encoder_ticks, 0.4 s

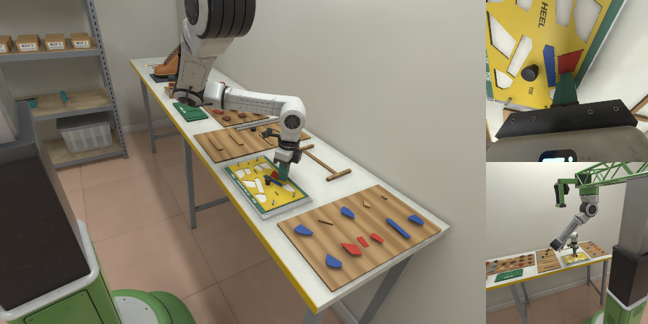R joints -85 50 121 119 -41 -88 20, 585 4 881, 0 0 -100, 91 41 0, 0. Torso joints 597. Base. Camera 20 -512 1450, 50 66 -57, 82 -57 5
1076,2612,3421,3401,1585,1042,2276,0,597,0,0,2048

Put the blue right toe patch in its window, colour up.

1075,2616,3418,3407,1581,1039,2275,0,597,0,0,2048
